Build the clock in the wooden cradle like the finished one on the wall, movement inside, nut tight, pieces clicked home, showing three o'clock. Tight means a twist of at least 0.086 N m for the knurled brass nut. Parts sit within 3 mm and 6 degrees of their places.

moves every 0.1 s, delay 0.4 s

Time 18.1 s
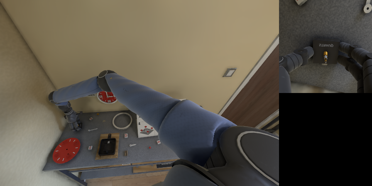C539 R361702381500600500533500406050t500463676i515536678m485536678e460572366

R508482495509504514500
R515479491509507518500
R522479486507512520500
R527478483506516520500e561501531
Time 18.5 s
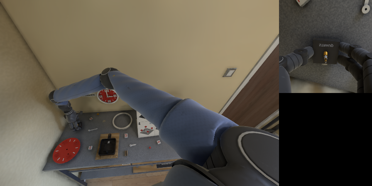C539 R361699381496600504533505406050t500463676i515536678m485536678e464570369

R534480478504520521500e561508526
R543481472500525523500e567518523
R551484468494529522500e566524518
R555487467489530518500
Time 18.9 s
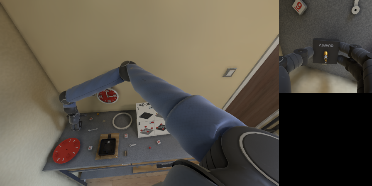C539 R368690377472594518515523404050t500463676i515536678m485536678e486567384

R555491467485530513500
R554494466482530509500e538520504
R552497467481530506500e530523500
R550498469481530502500e521520499
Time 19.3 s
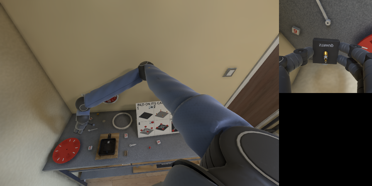C539 R383683368455584530477521405050t500463676i515536678m485536678e512572394

R547501471480529498500e510510499
R544503472480528493500e498498500
R543506474479528488500e489478503
R538508476480526484500e477457504
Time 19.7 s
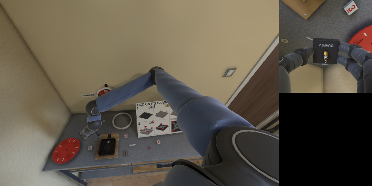C539 R409680352456585529433490427050t500463676i515536678m485536678e529581396

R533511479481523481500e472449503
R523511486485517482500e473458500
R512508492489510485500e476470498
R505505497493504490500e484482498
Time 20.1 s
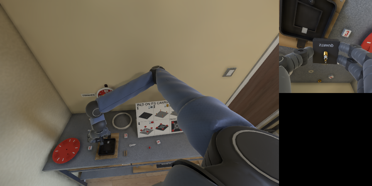C539 R428682341474595517408481465050t500463676i515536678m485536678e530580396

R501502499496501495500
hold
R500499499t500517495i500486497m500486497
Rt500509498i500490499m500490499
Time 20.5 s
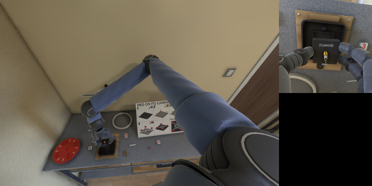C539 R438686336498600502401498487050t500463676i515536678m485536678e519563397

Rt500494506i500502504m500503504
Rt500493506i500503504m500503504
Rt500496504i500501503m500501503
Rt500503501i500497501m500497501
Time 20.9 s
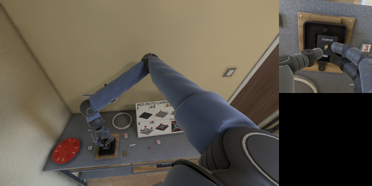C539 R438686336500600499401500487013t500484671i515520674m485520674e517560396

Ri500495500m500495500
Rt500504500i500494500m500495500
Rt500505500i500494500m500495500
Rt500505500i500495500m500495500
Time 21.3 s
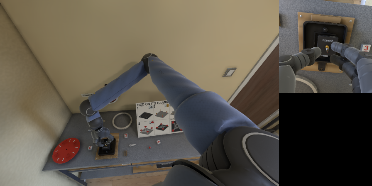C539 R438686336500600499401500487018t500480676i515520678m485520678e517560396

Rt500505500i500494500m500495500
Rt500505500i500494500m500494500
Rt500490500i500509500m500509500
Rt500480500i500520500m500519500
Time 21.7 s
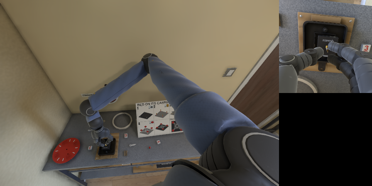C539 R438686336500600499401500487006t500486676i515514678m485515678e517560396

Rt500473500i500527500m500526500
Rt500475500i500526500m500526500
hold
hold
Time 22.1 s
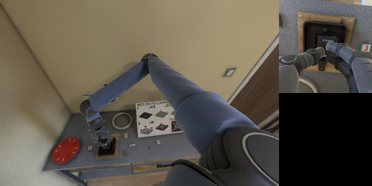C539 R438686336500600499401500487008t500484677i515514678m485515678e517560396

Rt500497500
hold
hold
hold
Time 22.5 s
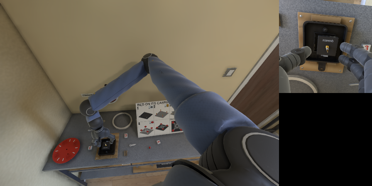C539 R438686336500600499401500487062t500457677i515541679m485541679e517560396

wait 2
R500500499
R500501499
R500502499
R500503499
R500503499501501500500
R499502499
R499502498500501500500
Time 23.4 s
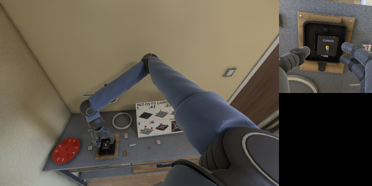C539 R438687336500600499401500487068t500454677i515544678m485545678e517561396

R500502498
R500502499
R500502499
R500503499500501500500
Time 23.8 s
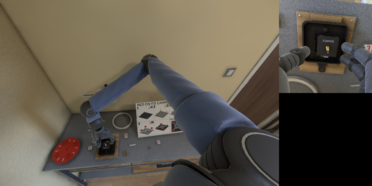C539 R438688336500600500401500488068t500454677i515544678m485545678e517562396

R500503499
R499502499
R499502499
R499503499501501500500
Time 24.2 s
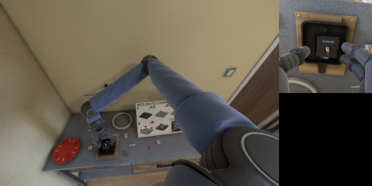C539 R438690336500600500401500489068t500454677i515544678m485545678e517563396

R500503498
R500503498
R500503499
R499504499
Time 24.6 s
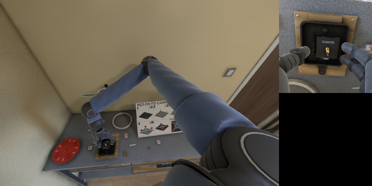C539 R438691336500600499401500490068t500454677i515544678m485545678e517564396

R499505499
R500505499
R500504499
R500503499
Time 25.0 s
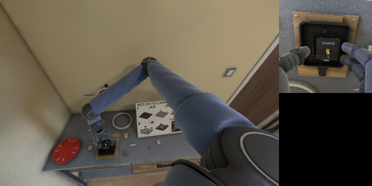C539 R438693336500600500400500491068t500454677i515544678m485545678e517566396

hold
hold
hold
Rt500505500i500495500m500495500
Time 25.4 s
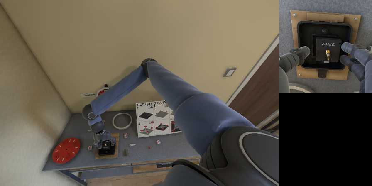C539 R438696336500600500400500491068t500454677i515544678m485545678e517568396

R500500498
R500501498t500505500i500495500m500495500
R499502498t500505500i500494500m500495500
Rt500505500i500494500m500494500
R500501499t500505500i500494500m500494500
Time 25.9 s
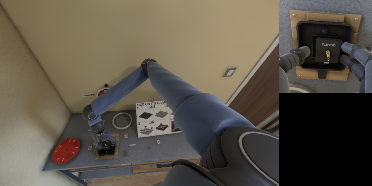C539 R438696336500600500400500491066t500455677i515543678m485544678e517568396

Rt500502499i500498499m500499499
Rt500505499i500497499m500497499
Rt500507499i500495499m500495499
Rt500507499
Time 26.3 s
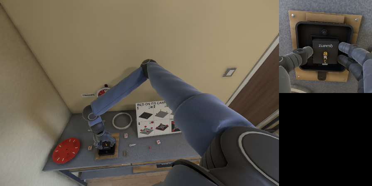C539 R438697336500600500400500491054t500461677i515537679m485538678e516569395

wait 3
R500499499t500509498i500492499m500492499
R500498499t500512497i500490498m500490498
R500498498
R500497498500501500500t500513497i500490498
R501497497500502500500
R502498497500502500500
R502499498
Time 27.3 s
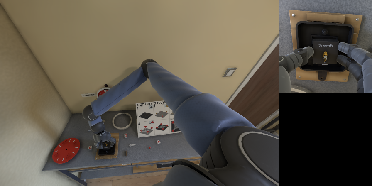C539 R438697336500600500400500491051t500463677i515536678m485537678e517569395

R501499498500501500500
hold
hold
R500498499
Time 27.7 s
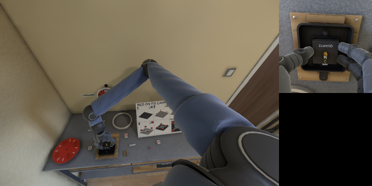C539 R439697336500600500400500493051t500463677i515536678m485537678e517569396

hold
hold
hold
R499500499
R499501499
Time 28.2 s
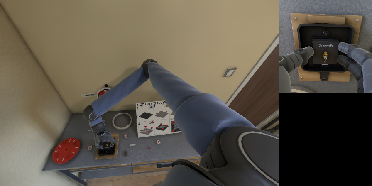C539 R439697336500600500400500494051t500463677i515536678m485537678e518569396

R500503499
R500504499e500500500
R500504499e500500500
R500503499e502503500
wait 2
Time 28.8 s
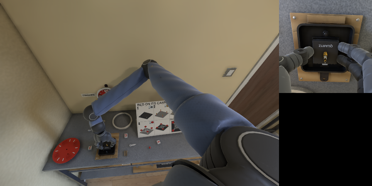C539 R439698336500600500400500494051t500463677i515536678m485537678e518570396

hold
R500503499t500521494i500483496m500484496
R500505499t500533488i500474492m500475493
R500507499t500535487i500472491m500473492
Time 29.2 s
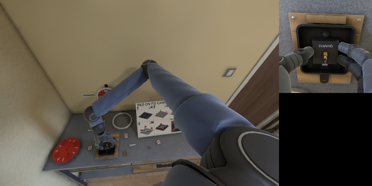C539 R439699336500600500400500494051t500463676i515536678m485537678e517570396

R500510499
R500513499m500473492
R500516499
R500518499
R501520499
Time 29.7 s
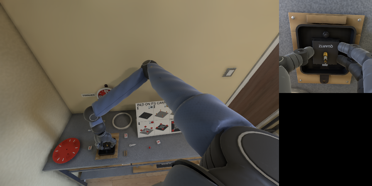C539 R439699336500600500400500493049t500464676i515535677m485536677e517570396

R501520499
R501519499
R501514499
R501508499
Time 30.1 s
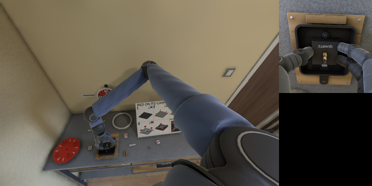C539 R438700337500600500400500493049t500463675i515534676m485535676e516571396

R501502499
R501498499
R501496499
R501495499
R500496499
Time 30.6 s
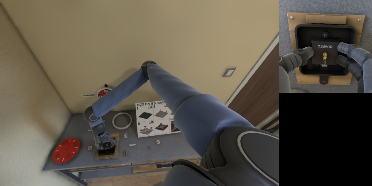C539 R438700336500600500400500493049t500463675i515534676m485535676e516571396

hold
hold
R499500499t500518495i500486497m500486497
R500501499t500499500i500499500m500499500
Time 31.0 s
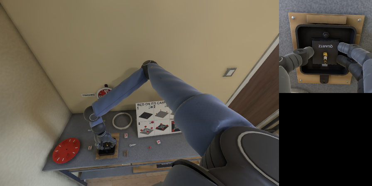C539 R439699335500600500400500494049t500463675i515535677m485536677e518570395

R500501499t500499500i500501500m500501500e500499500
Rt500498500i500502500m500503500
Rt500499500i500502500
hold
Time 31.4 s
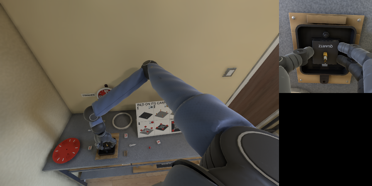C539 R439699336500600500400500493050t500463675i515535677m485536677e517571395

hold
R500497499
R500493499
R499486499i500501500
R499479498t500499500i500502500m500501500
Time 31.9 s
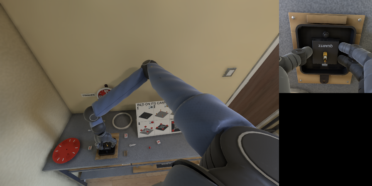C539 R439699336500600500400500494056t500460676i515538677m485539677e517570395

R500473498
R500471499t500498501e502478502
R500477499i500501501m500501501e499477501
R499484499e498482500
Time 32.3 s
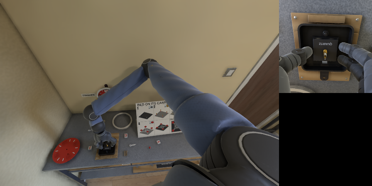C539 R439696336500600500400500494056t500460676i515538677m485539677e517568396

R499492498e499490500
hold
R500499499
R500498499
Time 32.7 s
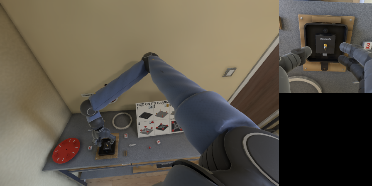C539 R439685336500600500400500494060t500458677i515540678m485540678e517559397

Ri500501500m500501500
Rt500488502i500512501m500512501
Rt500460500i500538499m500537499
Rt500440490i500560491m500560491
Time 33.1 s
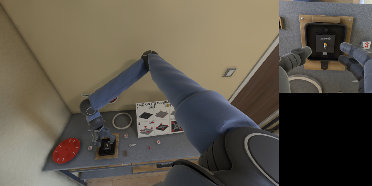C539 R439684336500600500400500494060t500458677i515540678m485541678e517557396

Rt500441480i500559483m500559483
Rt500463481i500540482m500540482
Rt500482488i500521488m500521488
Rt500496496i500509494
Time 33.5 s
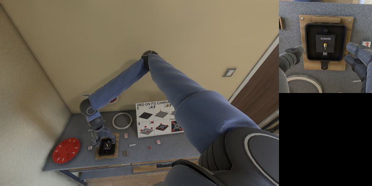C539 R439684336500600500400500494112t500431679i515565680m485565680e517557396

Rt500499498
Rt500499498
R498499498501500501500t500505504i500494503m500494503
R491497497505497507500t500504504i500494503
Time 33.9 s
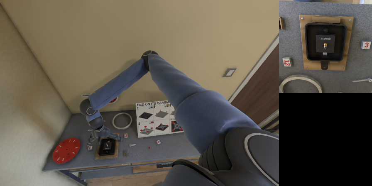C539 R439684336500600500400500494153t500384660i515615662m485615662e517557396

R481495496510494514500i500494503
R466493495514490519500t500499499i500499500m500501499
R454491493516486521500t500505503i500495503m500496502e489507498
R446490493517483521500t500502502i500499501m500497502e487511496
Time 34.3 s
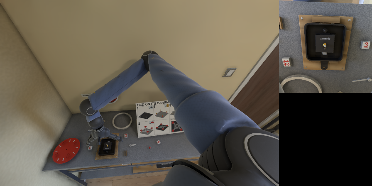C539 R439684335498600501400499493153t500385660i515615662m485615662e517557396

R442490494516483518500t500505503i500496502m500496502e487514497
R441491494513483512500t500510506i500491505m500492504e481509494
R440492494510483505500t500499500i500501500m500501500e473502492
R439493494506483498500m500502499e465494488
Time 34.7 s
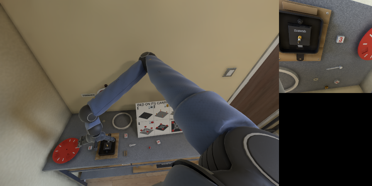C539 R422681334470594517407475474153t500388662i515610664m485612664e513558396

R438495494502483491500e457489483
R439498495499484484500m500501499e446485476
R443502496497485479500e439488470
R452508496494487476500e438495464
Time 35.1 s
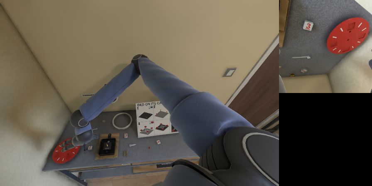C539 R400678332454586523419469450153t500394666i515605667m485607666e503560392

R462511497492490476500e441502461
R477510498493494480500e452504465
R489509497494498484500e465508471
R496503499497500491500e480504483
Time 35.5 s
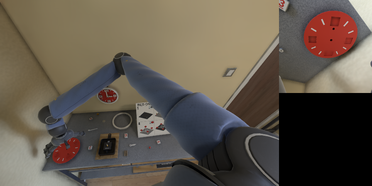C539 R373678330473596511430488430153t500389664i515610665m485610665e479554381

R500501499
hold
hold
R501499499500500500500
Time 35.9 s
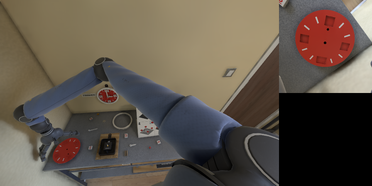C539 R365684329500600500434500425153t500389664i515610665m485610665e460556367

hold
R500504499
R500512499
R501523499
R501532500e497520495
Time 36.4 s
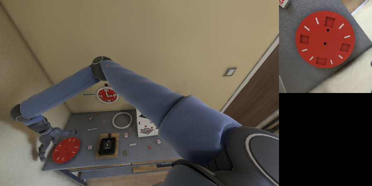C539 R365682329501600500434500425153t500389664i515610665m485610665e458554365

R501534500500500501500
R500528499
R501520498
R500510498
